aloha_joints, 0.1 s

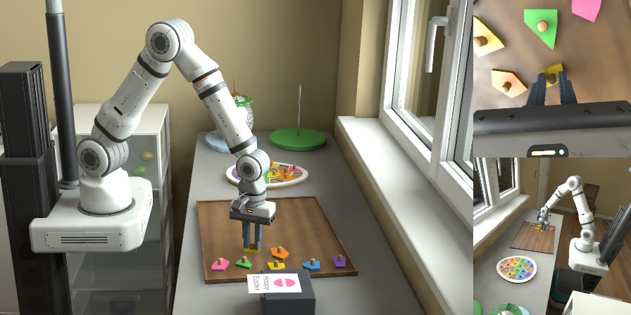R joints 24 29 119 0 31 -92, 474 -187 31, 0 0 -100, -93 37 0, 19. Torso joints 409. Camera 407 -1610 809, 2 94 -35, 100 -2 0
[0.426, 0.510, 2.082, 0.001, 0.548, -1.614, 0.17, 0.409]

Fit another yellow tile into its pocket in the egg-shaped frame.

[0.426, 0.510, 2.082, 0.001, 0.548, -1.614, 0.00, 0.409]
